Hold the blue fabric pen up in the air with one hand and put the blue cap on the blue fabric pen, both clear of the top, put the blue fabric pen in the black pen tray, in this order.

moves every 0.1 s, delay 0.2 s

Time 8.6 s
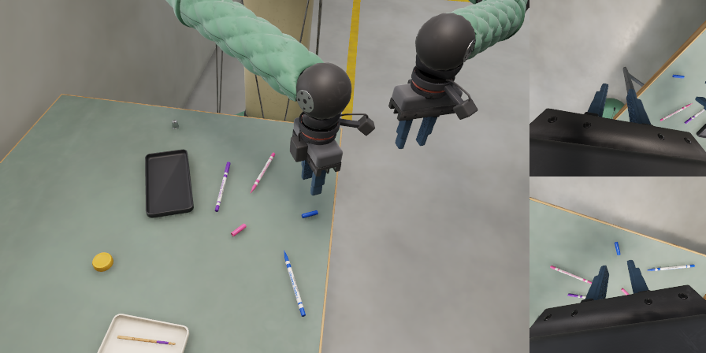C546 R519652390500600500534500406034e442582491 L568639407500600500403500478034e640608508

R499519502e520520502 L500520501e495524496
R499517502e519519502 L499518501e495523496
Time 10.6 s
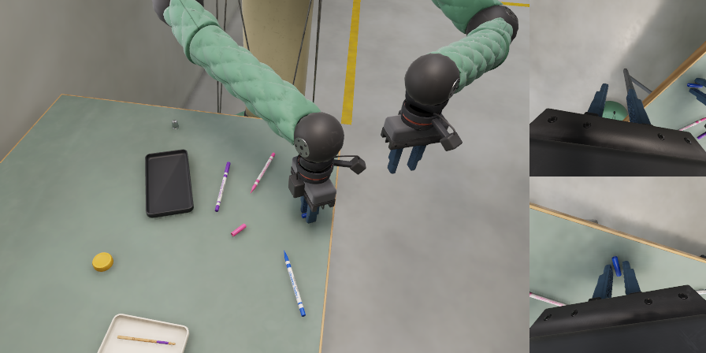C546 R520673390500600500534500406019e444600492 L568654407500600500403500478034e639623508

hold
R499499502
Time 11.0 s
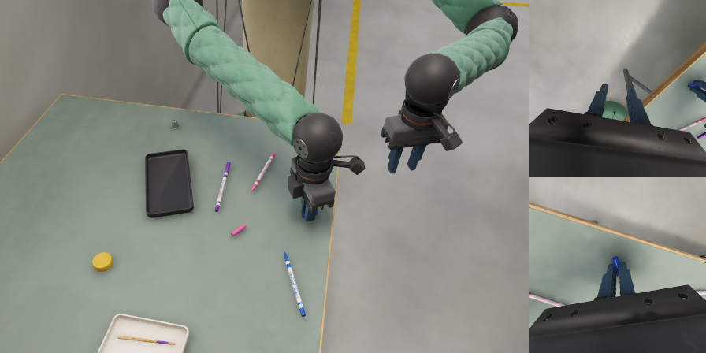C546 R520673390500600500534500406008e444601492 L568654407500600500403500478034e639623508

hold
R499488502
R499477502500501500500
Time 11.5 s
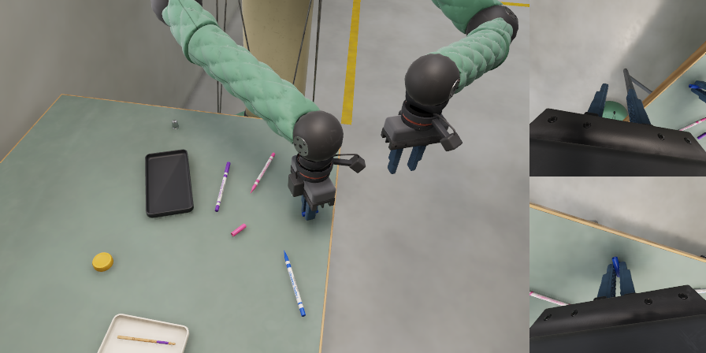C546 R520669390500600500533500406009e443599491 L568654406500600500403500478034e639623508

R474472505508516502500
R465474507510520501500 L498498500
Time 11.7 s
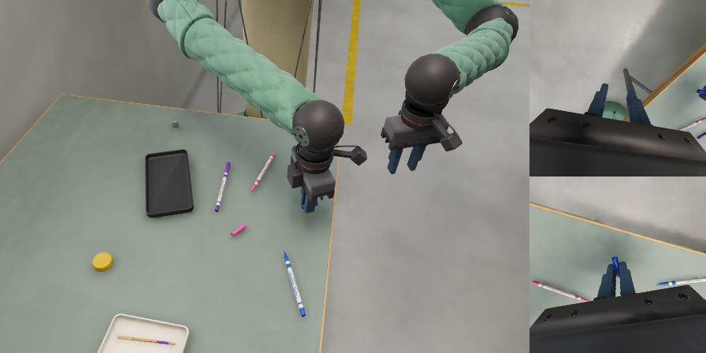C546 R517663390499600503526503404009e441596491 L568654407500600500403500478034e640623508

R458478507512523501500 L492498494
R457482507513525500500 L484498487
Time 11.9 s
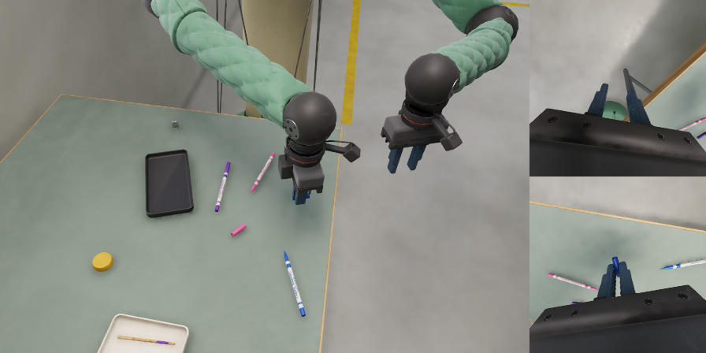C546 R507657392499599512508512401009e436594490 L567654406500600500403500478034e639623508

R457485508513526499500 L475498479e474500473
R456486508513527498500 L468497473e470493466
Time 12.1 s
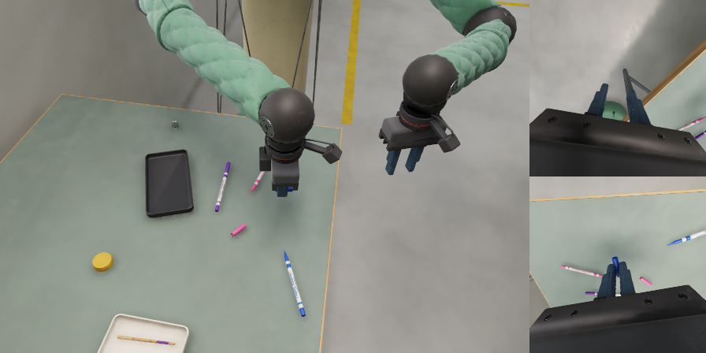C546 R501654392502598519494520402009e431593490 L565654404500600500403500478034e636624505

R458487507513526497500 L465496468499499500500e462497464
R457488507513526496500 L461497466e453503464
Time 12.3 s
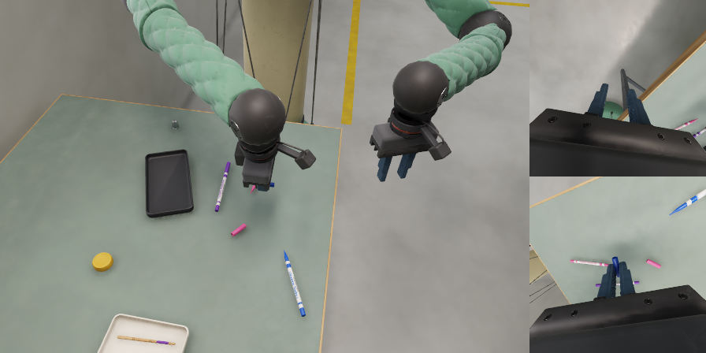C546 R490651394510595530471531409009e424594490 L556654396500600501403500478034e631623499

R458490507512526494500 L460499465e449504465
R458490506511526493500 L460499465
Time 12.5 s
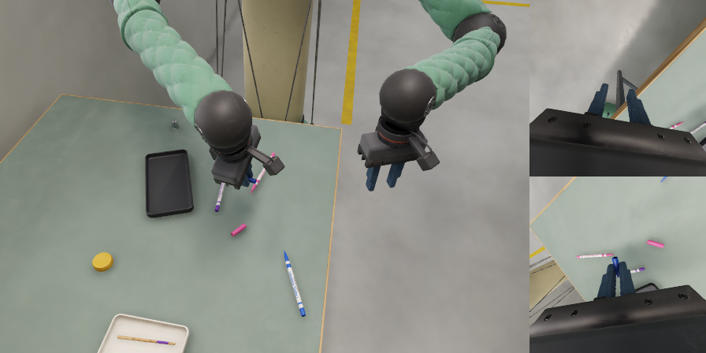C546 R483649395516593534459538417009e417596491 L550654390500600500403500477034e622623492

R459490506510525492500 L461500466
R459491505510526491500e474518511 L461501465
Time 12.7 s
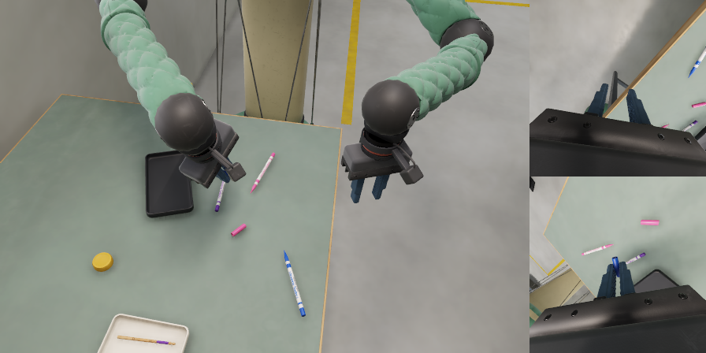C546 R474648396528589537446547430009e408599494 L542654382500600501403500477034e612623485

R460492504509526490500 L461503466
R460493503508525489500 L460505465
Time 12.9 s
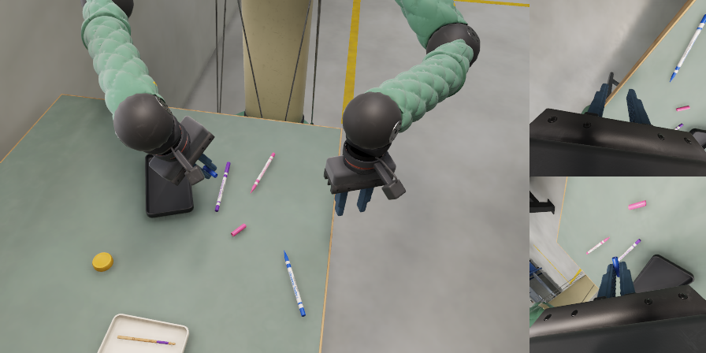C546 R465646397541584537437555445009e399603497 L533654375500600500403500477034e602622479

R464493502505522490500 L462508466
R469494501504519492500 L464512468
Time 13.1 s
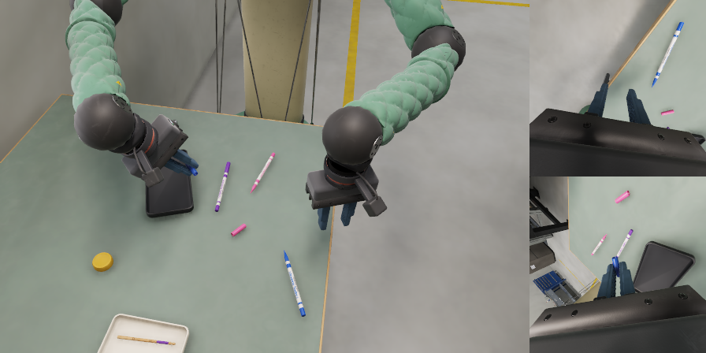C546 R456645397554578532433563461009e390609502 L525656367500600501403500477034e591621474

R478495501503514494500 L470516473
R485496501502510495500 L476518479
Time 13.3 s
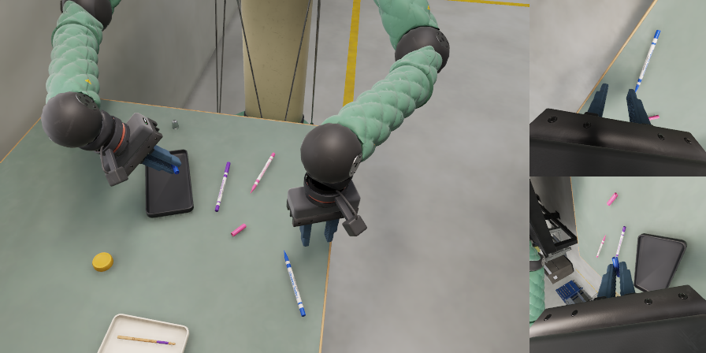C546 R449644397563573526432568473009e383613506 L517659360500600501403500477034e580619469

R494498502 L486517488
L494514496
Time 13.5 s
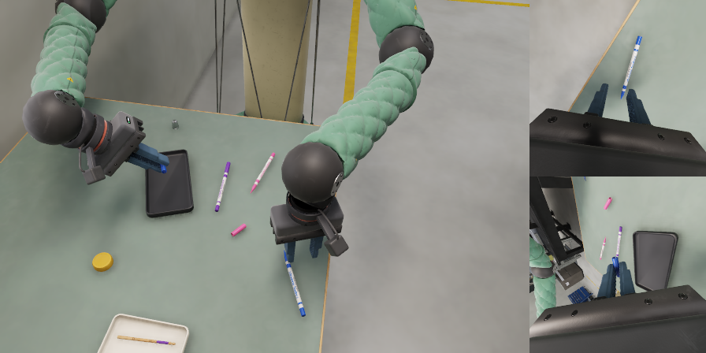C546 R446643397568570522433571480009e380615509 L510664354500600501403500477034e572617467

L499507500
hold
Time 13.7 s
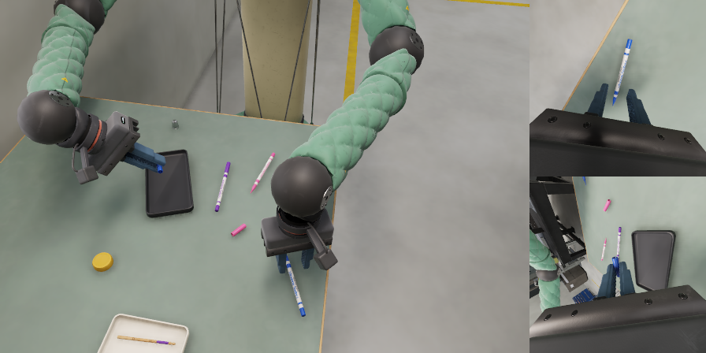C546 R446643397568570522433571480009e379615509 L510667353500600500403500477034e569617466

hold
R498498501 L499499502
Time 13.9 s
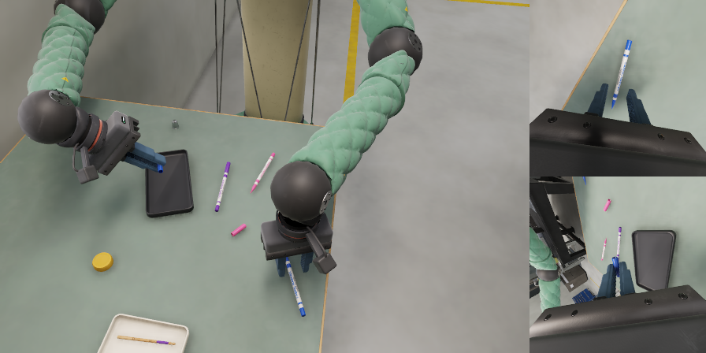C546 R446643397568570522433571480009e379615509 L509667353500600500403500477034e569618466

hold
hold
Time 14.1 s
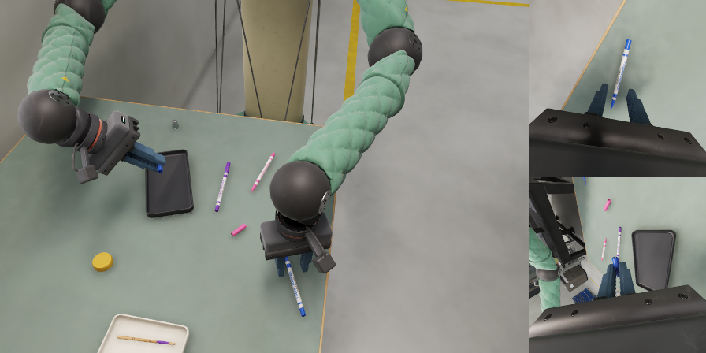C546 R445643397568570522433571480009e379615509 L509667353500600500403500477034e569618466

R500498502 L500498501
R500497503
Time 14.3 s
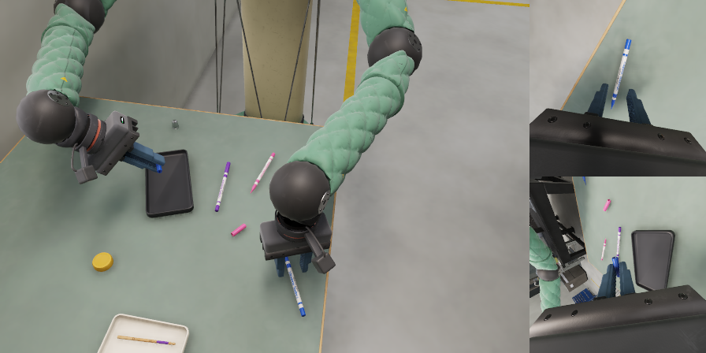C546 R445643397568570522433571480009e379615509 L509667353500600500403500477034e569618466

R500497503 L500498502
hold
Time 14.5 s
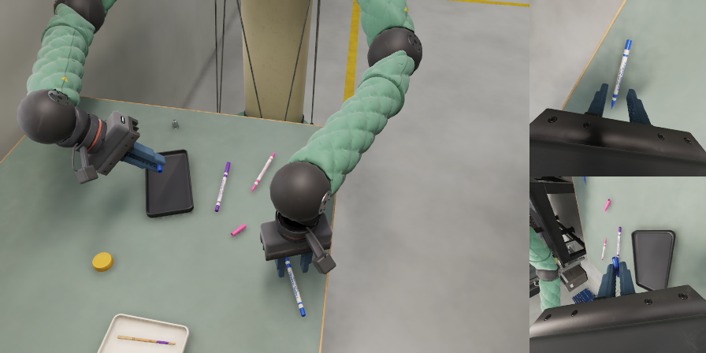C546 R445643397568570522433571480009e379615509 L509667353500600500403500477034e569618466

hold
hold
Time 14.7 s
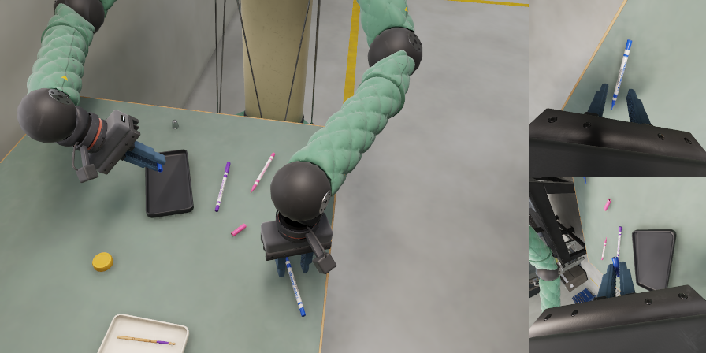C546 R445643397568570522433571480009e379615509 L510667353500600500403500477034e569618467

L499503501500500500494
L499508501500500500484
L500510501
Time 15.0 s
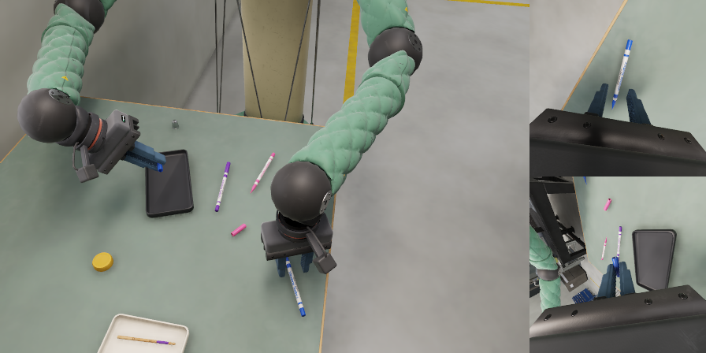C546 R445643397568570522433571480009e379615509 L510668353500600500403500477034e569618467

L500508501
L500505502
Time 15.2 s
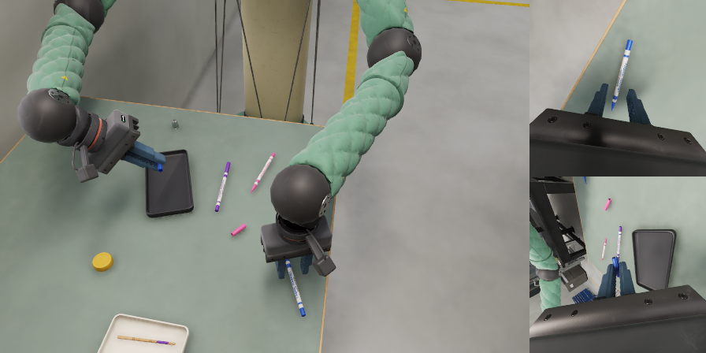C546 R445643397568570522433571480009e379615509 L509670353500600500403500477022e568619467

L499503502e486494495
hold
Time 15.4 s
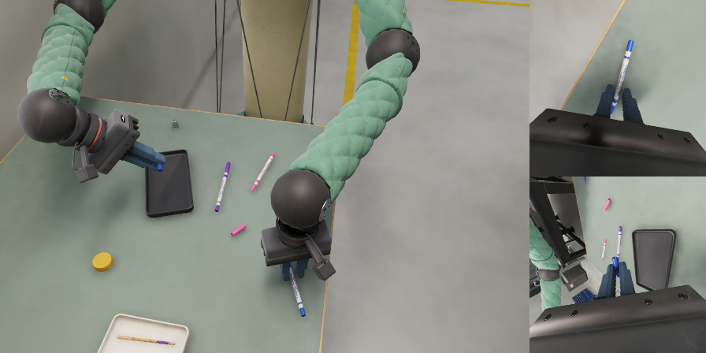C546 R445643397568570522433571480009e379615509 L510672353500600500403500477018e568620467

hold
hold
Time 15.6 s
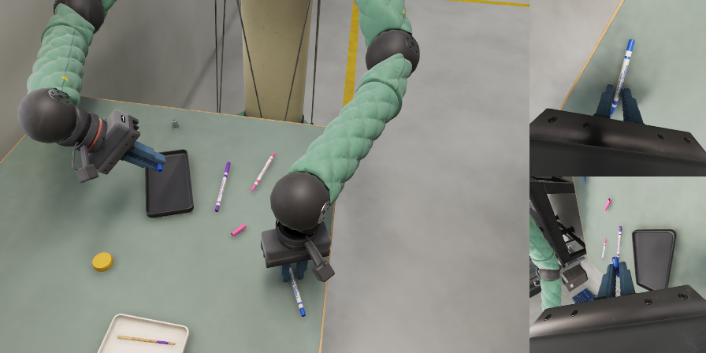C546 R445643397568570522433571480009e379615509 L510673353500600500403500477018e568619467

L500498502500500500482
hold
hold
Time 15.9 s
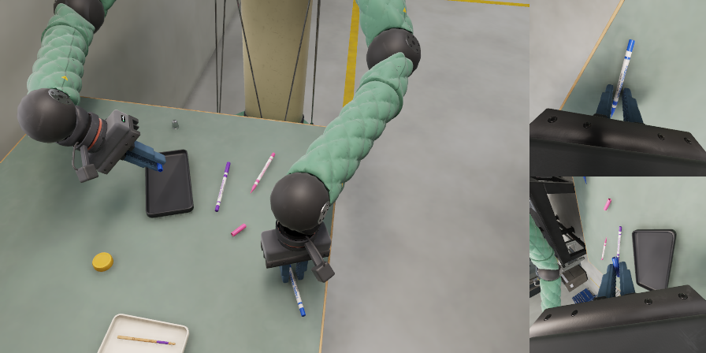C546 R445643397568570522433571480009e379615509 L510673353500600500403500477018e568619467

R500498501 L499498501
hold
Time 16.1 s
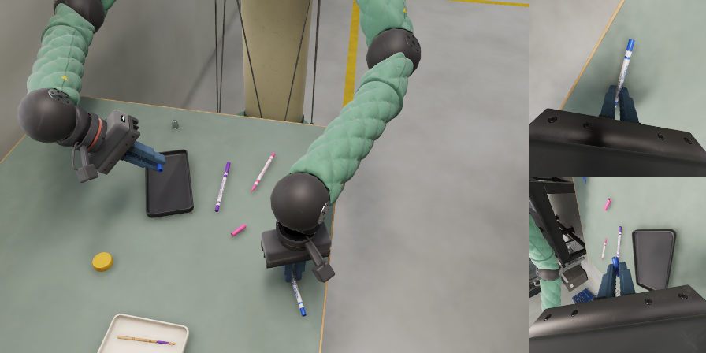C546 R445643397568570522433571480009e379615509 L510673353500600500403500477007e569619467

hold
hold
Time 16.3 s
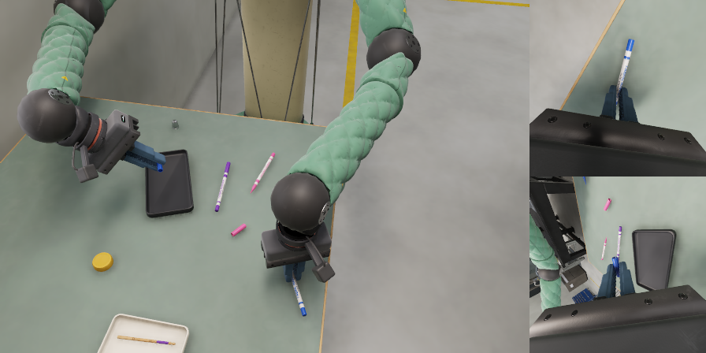C546 R446643397568570522433571480009e379615509 L510673353500600500403500477007e568619467

L500487502
L499476502
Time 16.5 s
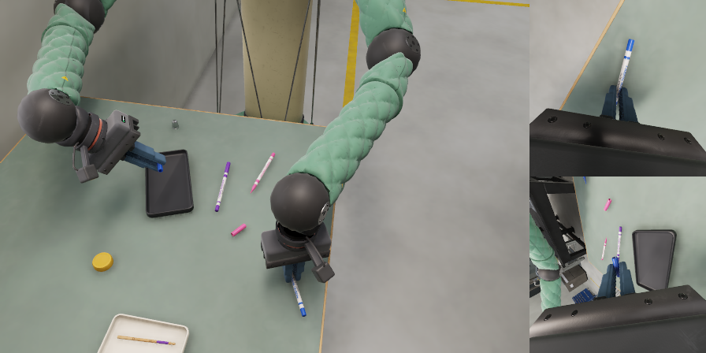C546 R446643397568570522433571480009e379615509 L510673353500600500403500477007e568619467

L494470503499500503500
L487468505499499506500
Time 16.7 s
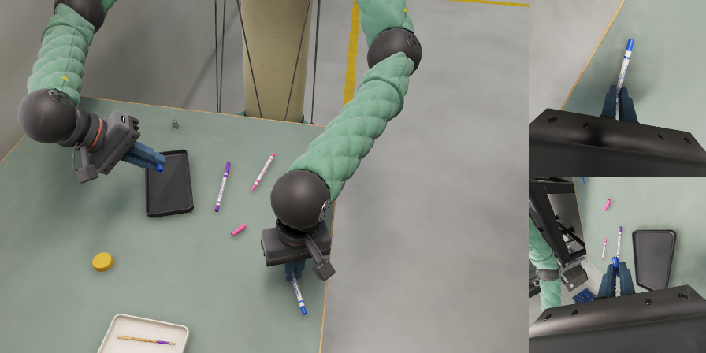C546 R446643397568570522433571480009e379615509 L510669353500600500403500477007e569618466

L477468508498499509500
L466469512497499511500
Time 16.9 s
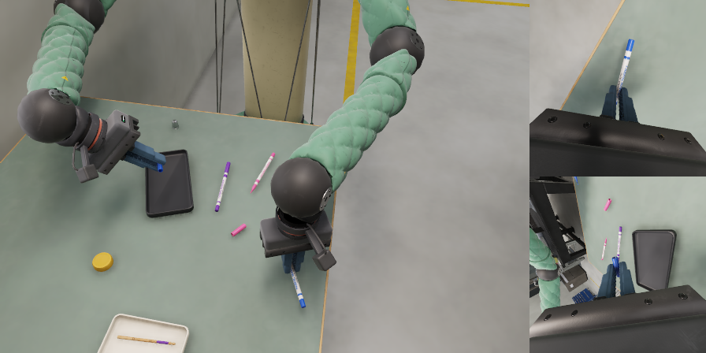C546 R446643397568570522433571480009e379615509 L507662354496600499403496477007e570617467

L458473515496498513500
L455477515496498515500e488511503
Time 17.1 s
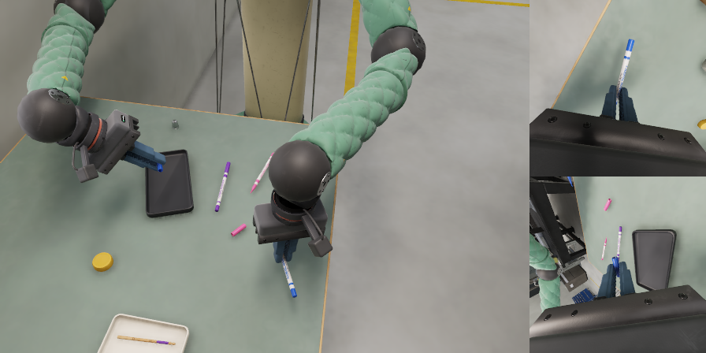C546 R445643397568570522433571480009e379615509 L501656356488599497404488476007e571619467

L455481515496498515500e487512504
L454484517496498515500
